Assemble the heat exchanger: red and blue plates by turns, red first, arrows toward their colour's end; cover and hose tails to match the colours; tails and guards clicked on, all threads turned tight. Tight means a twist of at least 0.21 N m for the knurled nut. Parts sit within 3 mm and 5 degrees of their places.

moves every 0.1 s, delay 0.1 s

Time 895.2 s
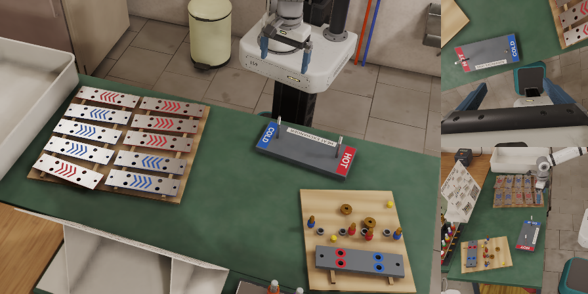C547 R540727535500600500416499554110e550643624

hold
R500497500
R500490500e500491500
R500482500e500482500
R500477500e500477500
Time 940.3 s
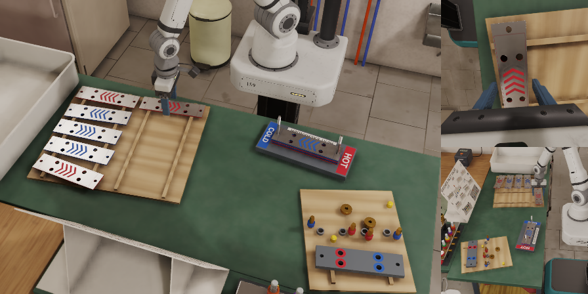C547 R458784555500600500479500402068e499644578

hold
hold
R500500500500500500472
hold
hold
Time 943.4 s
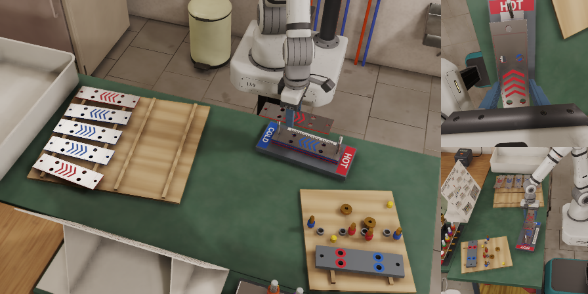C547 R553759514505600503458505409054e544634578

R519502492
R507502496
hold
hold
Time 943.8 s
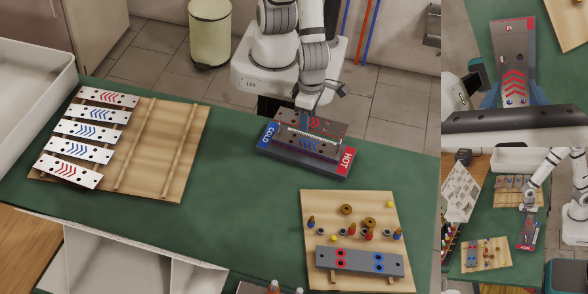C547 R558759511506600503457505410054e545635576

hold
R500501500
R500502500
R500505500
R500507500
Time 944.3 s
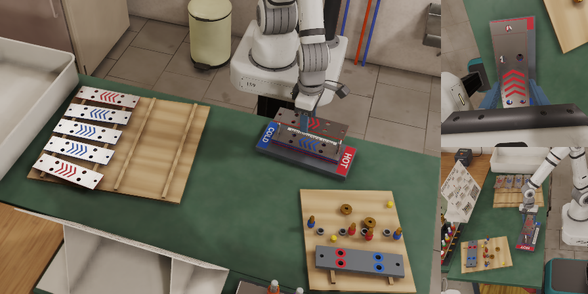C547 R558761511506600503457505410054e546635575

R500509500
R500510500
R499515500
R500520500
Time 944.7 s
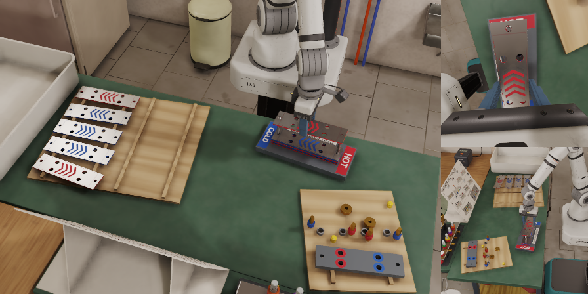C547 R558765511506600503457505410054e546636571

R500525500
R500527500500500501500
R500524500499500502500
R500519500498500503500
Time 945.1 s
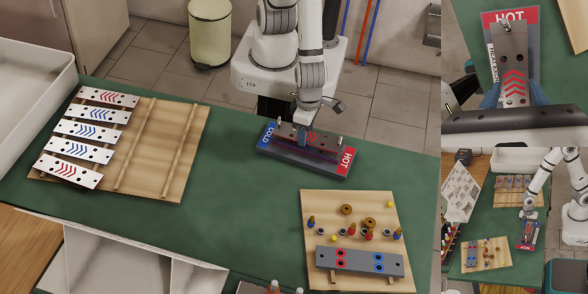C547 R558776511505600503457504410054e548640563

R500512500498500504500
R500506500498500504500
hold
hold
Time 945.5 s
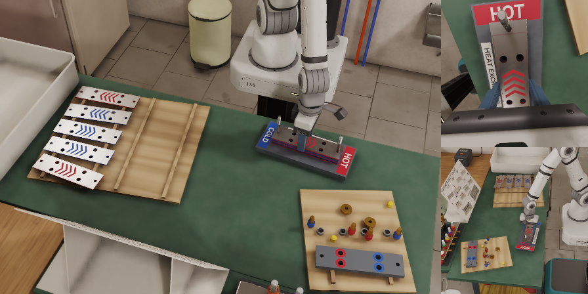C547 R558779511500600500457500410054e549641560

hold
R500501500500500500510
R500501500500500500509
hold
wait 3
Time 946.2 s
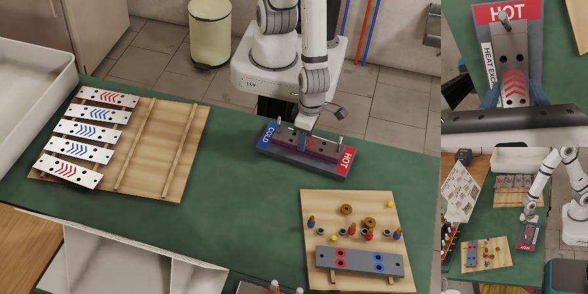C547 R558779511500600500457500410054e549641560

hold
hold
hold
hold
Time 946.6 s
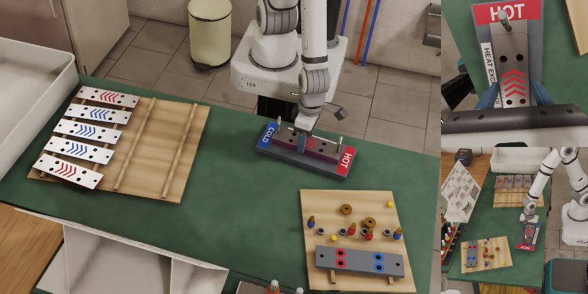C547 R558779511500600500457500410063e549641560

R500496500
R499491500
R494479502
R485467504
R467458508500499500500
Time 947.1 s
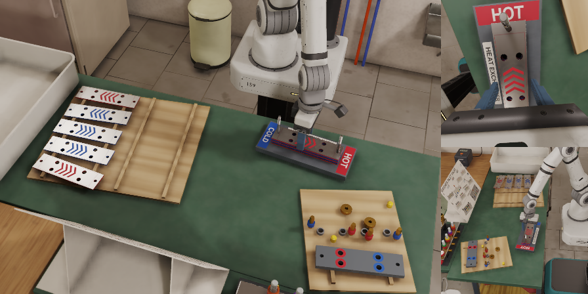C547 R555771512500600500457500410063e547638568

R451455511500498500500
R439461513500497500500
R433470515500497501500
R431483515500497501500
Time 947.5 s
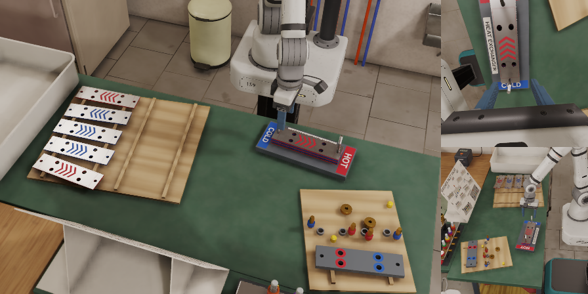C547 R532755517501600500460500408063e540633585

R431493514500497501500
R431499514501496501500
R430500514501496501500
R430500515500497501500
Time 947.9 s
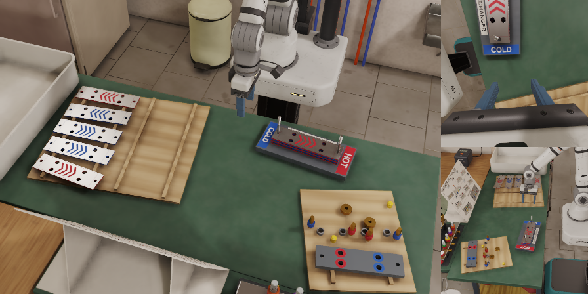C547 R508753523501600500464500407063e534633587

R430500515500497501503
R430501515500497501500
R430501515501497501500
R430501515501497502500
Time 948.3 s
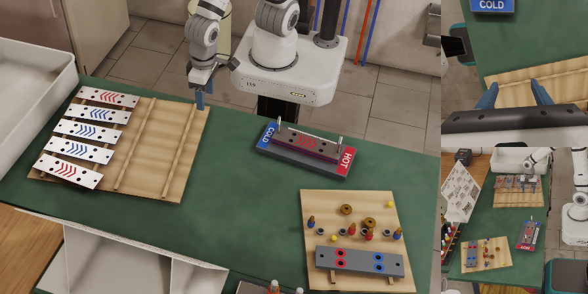C547 R480753530501600499468500405066e524635584

R430501515500497501500
R430501514500497501500
R429503514500497501500
R430511514501497501500
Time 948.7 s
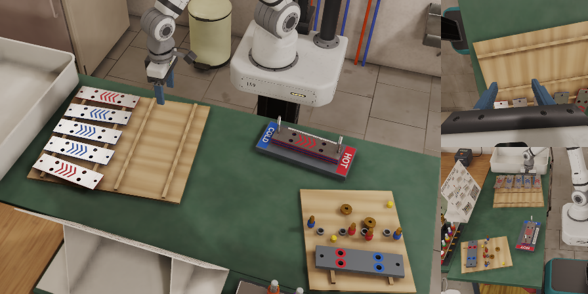C547 R451753536501600500472500404066e509639580

R430521515501497501500
R429534514500496501500
R430543514500496501500
R435545514500497501500
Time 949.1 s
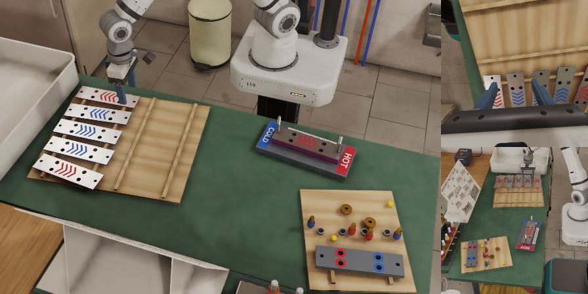C547 R420765543501600500477500403066e487651576

R442541512500498501500
R460529508
R477517504500499501500
R491507501
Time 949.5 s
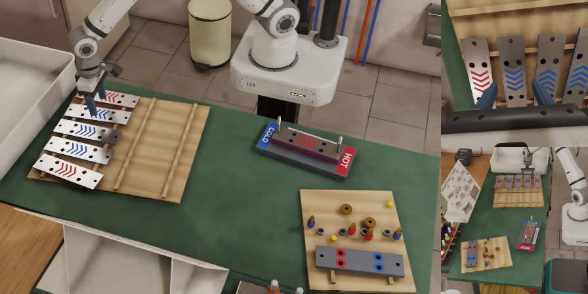C547 R403777547501600500479500402066e473664575

hold
hold
hold
R500503500
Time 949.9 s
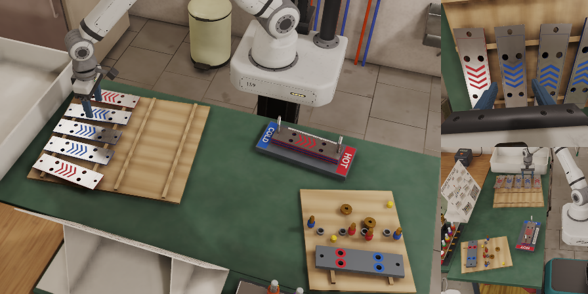C547 R402778547500600500479500402066e472664575

R499507501
R499513501500501500500
R500516501
R500513500
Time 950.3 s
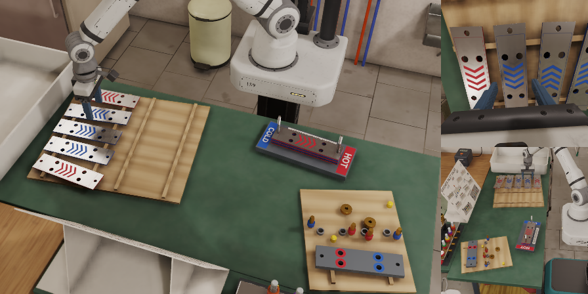C547 R402783547500600500479500402066e470667575

R500508500
hold
hold
R500500500500500500474
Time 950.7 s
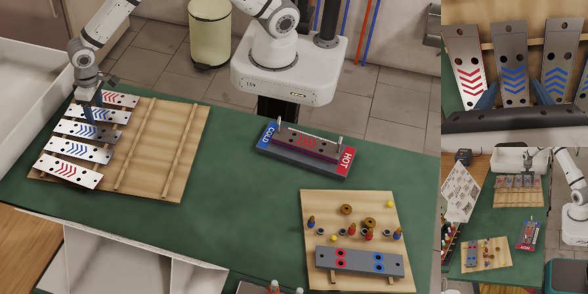C547 R402785547500600500479500402066e470668574

hold
hold
hold
hold
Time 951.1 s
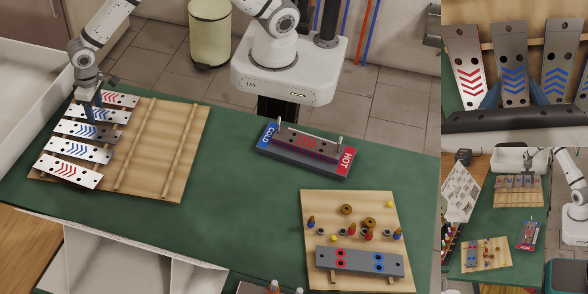C547 R402785547500600500479500402054e470668574

hold
R500496500
R501491500
R506478499
R515466497
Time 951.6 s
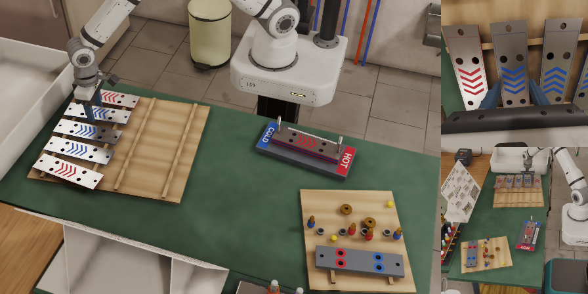C547 R402783547500600500479500402054e472665575

R532457493500501500500
R550455489500502499500
R563459487501503499500
R568468486501503498500
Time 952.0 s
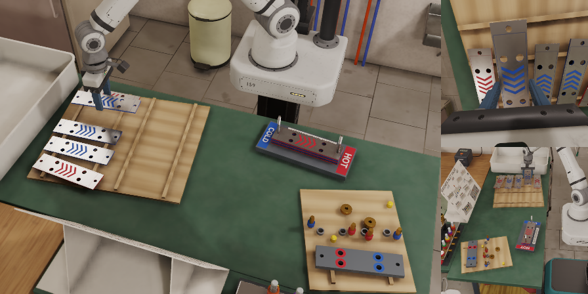C547 R417765544500600500477500403054e489650577

R569481486501503498500
R569492485500503498500
R570498485500503498500
R570500485500503498500
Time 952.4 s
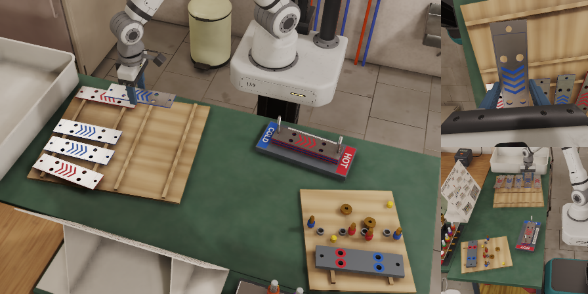C547 R445758537501600501473501404054e507641578

R570501485501503499500
R569501485501503499500
R570500485500503498500
R570500485500503498500
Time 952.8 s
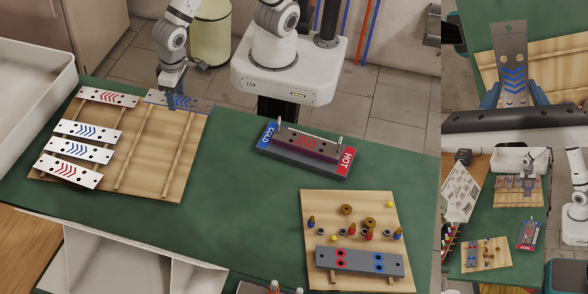C547 R473758531502600502469503405054e521636580

R570500485500503498500
R569500485500503498500
R569500485500503498500
R569500485500503499500
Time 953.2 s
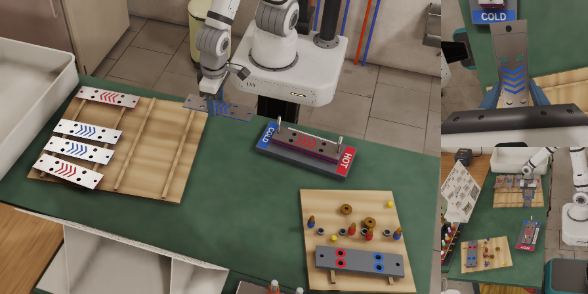C547 R505758524503600502464503407054e532634582

R570501485501503499500
R570500485501503498500
R570500485501503498500
R569500485500503498500
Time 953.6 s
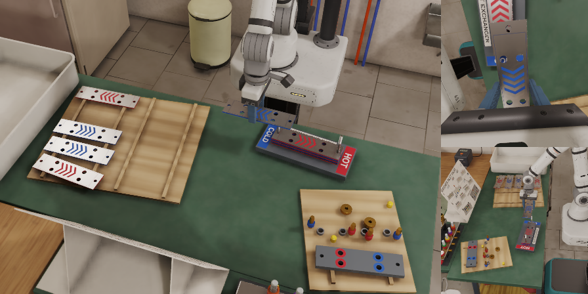C547 R533758517504600503460504408054e539633581

R565500486500503498500
R557500487500503498500
R540502491
R523503495
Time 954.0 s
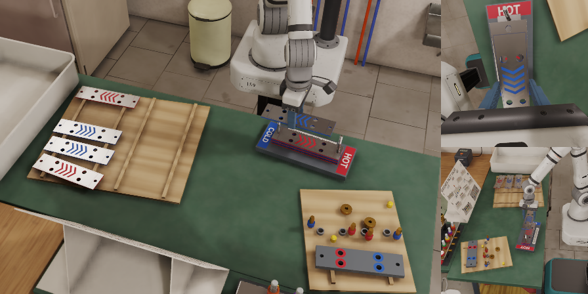C547 R554758513505600503457505410054e545634577

R509502497
R503501499
hold
hold
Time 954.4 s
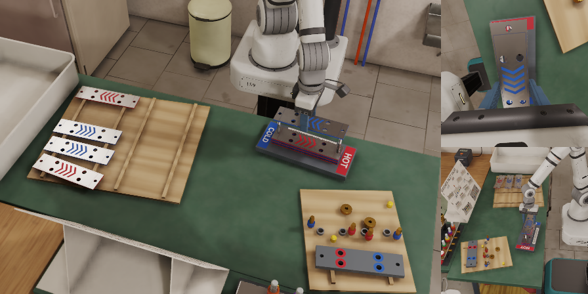C547 R558759512506600503457505410054e545635576

R500501499
R500503499501500500500
R500506499
R500509500
R499512500
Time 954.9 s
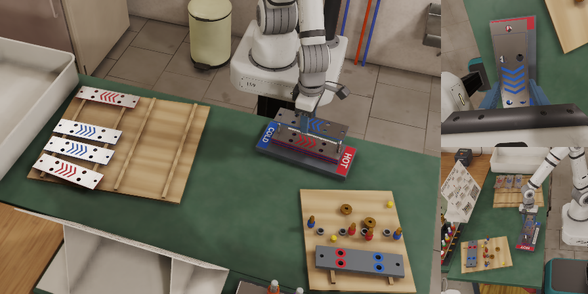C547 R558762511506600504457506410054e546636573

R500515500
R500521500
R500527500
R500528499499500501500
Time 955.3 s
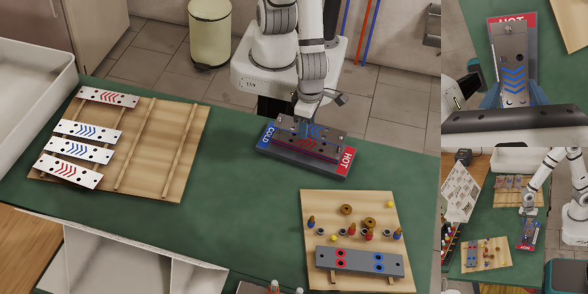C547 R558770511506600504457506410054e547638566

R500525500498500503500
R500516500497500504500
R500508500498500504500
hold
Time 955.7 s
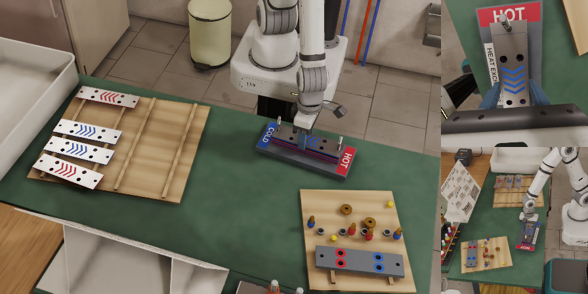C547 R558778511502600501457502410054e549640561

hold
R500501500
R500501500500500500500
hold
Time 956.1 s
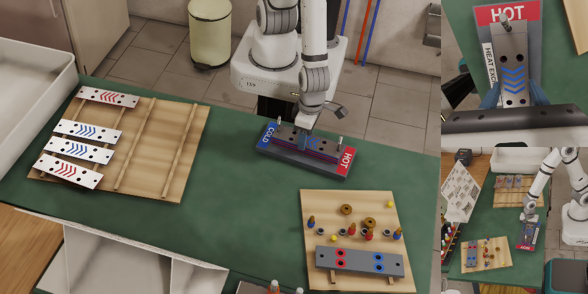C547 R558778511500600500457500410054e549640561

hold
R500501500500500500510
R500501500500500500509
hold
hold
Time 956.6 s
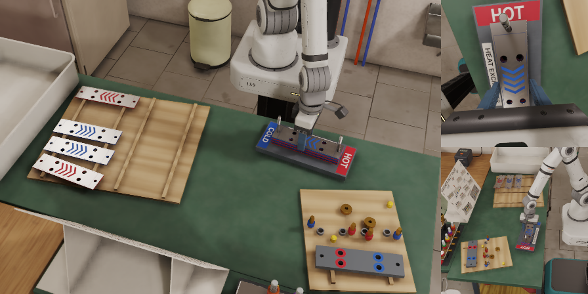C547 R558778511500600500457500410063e549641561

hold
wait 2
R500495500
R497491501
R488487505
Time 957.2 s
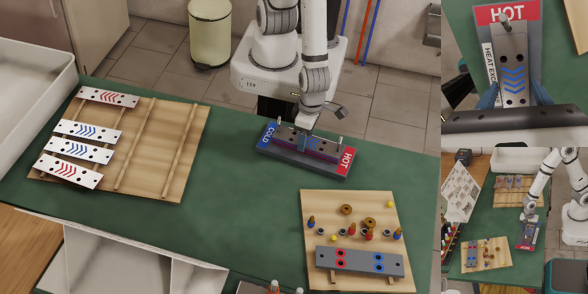C547 R557776511500600500457500410063e549640563

R476487509
R459490514500499500500
R445496519500498500500
R437500522500497500500
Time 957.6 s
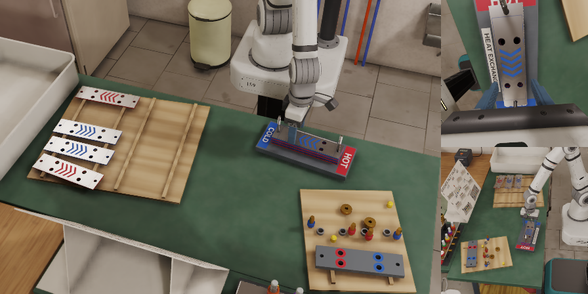C547 R546772516500600500457500410063e542637570

R435500523
R435500523500498501500
R435500523500498501503
R434500523500497501500
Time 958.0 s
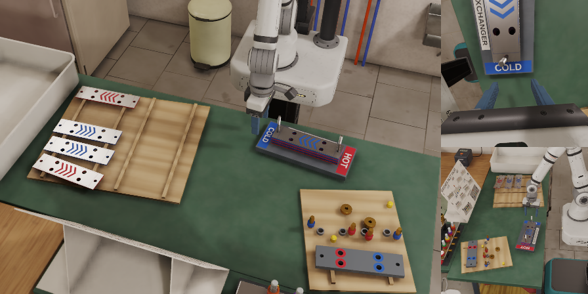C547 R516772527501600500461500408066e532635575

R434500523
R434500523501498501500
R434501523501498502500
R434500523500497502500
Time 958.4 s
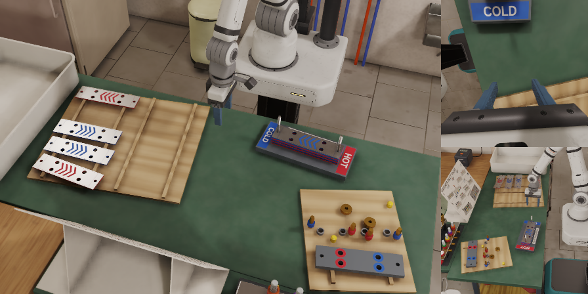C547 R489772536501600500464500407066e522636578

R434500523500497501500
R434500523
R434500522501498501500
R434500522501498501500
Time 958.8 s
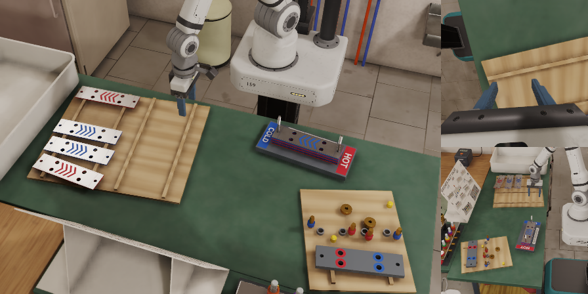C547 R463772546501600500467500406066e509639580

R434500523500497501500
R433500523
R433500523500498501500
R434500523501498501500
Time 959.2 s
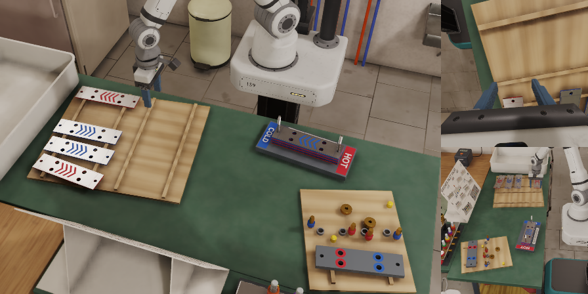C547 R440772555501600500469500405066e494645582

R435501523501497501500
R439507521
R446514518500498501500
R462516512
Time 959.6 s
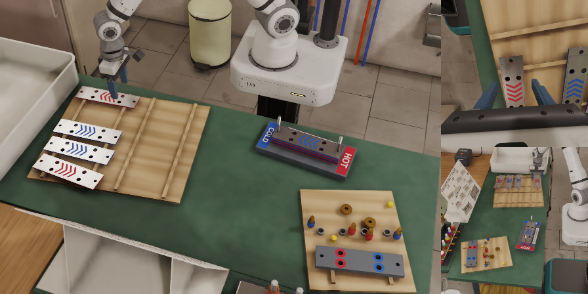C547 R414774564501600500472500404066e479655585

R479512506
R492506502
hold
hold
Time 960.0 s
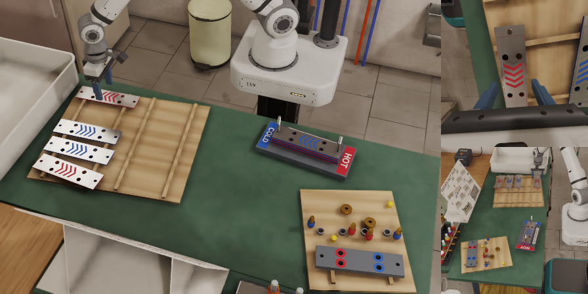C547 R406779567500600500473500404066e475659585

hold
R500503500
R500507500
R500512500
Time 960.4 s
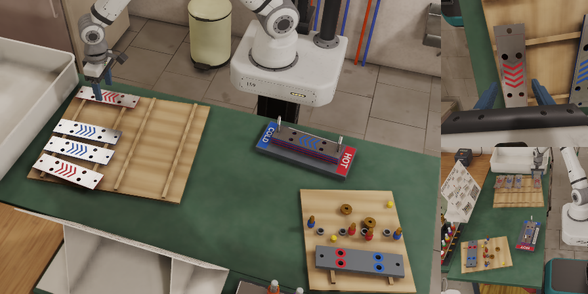C547 R406780567500600500473500404066e474659585

R500515500
R500512500
R500507500
hold
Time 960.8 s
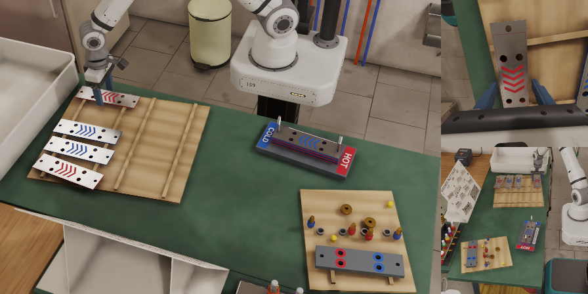C547 R406784567500600500473500404066e472661584

hold
R500500500500500500474
hold
hold
hold
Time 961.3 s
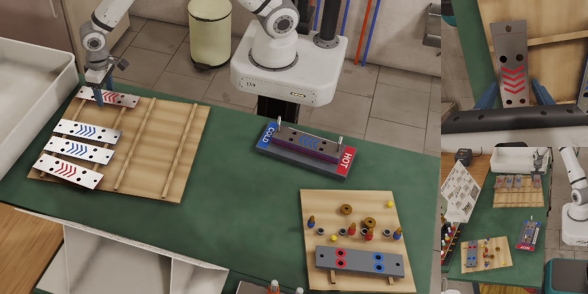C547 R406785567500600500473500404057e472661584

hold
hold
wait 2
R500497500
R501492500500501500500
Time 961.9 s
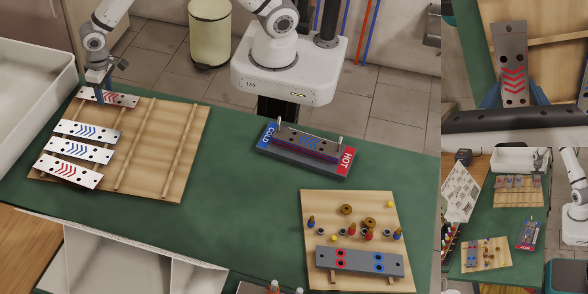C547 R406785567500600500473500404054e472661584

R505481499500503500500
R512469496500507500500
R527459490500516500500
R543456485500526500500
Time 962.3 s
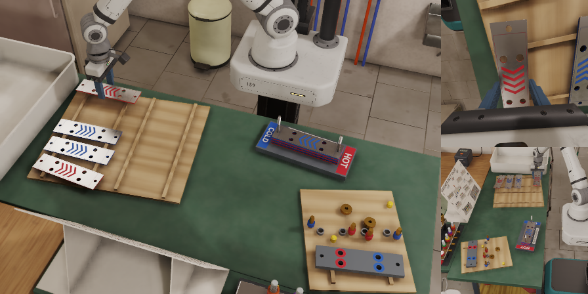C547 R411773565500600500462500407054e481654585

R555459481499533500500
R561466479499537500500
R564478478499538499500
R564489477499539499500
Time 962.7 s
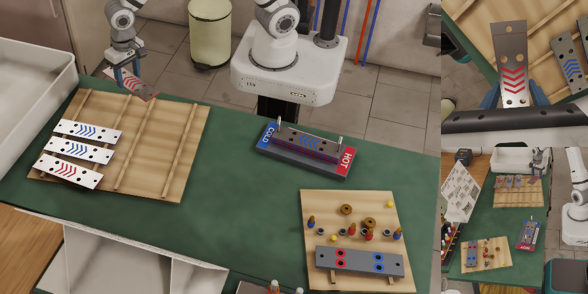C547 R435759556498600500422498437054e502641586

R564497477499539499500
R564500478499539499500
R564501478498539499500
R564500478498539499500
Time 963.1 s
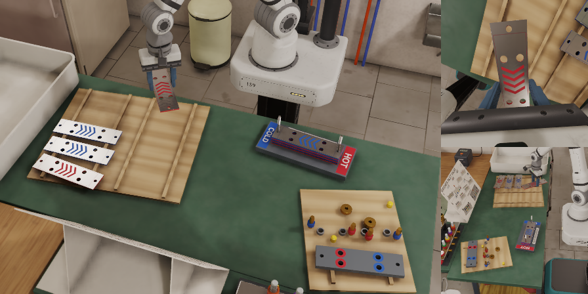C547 R461758547498600499401498488054e518635586

R564500477498539499500
R564500477498539499500
R564501477498539499500
R564500477498539499500
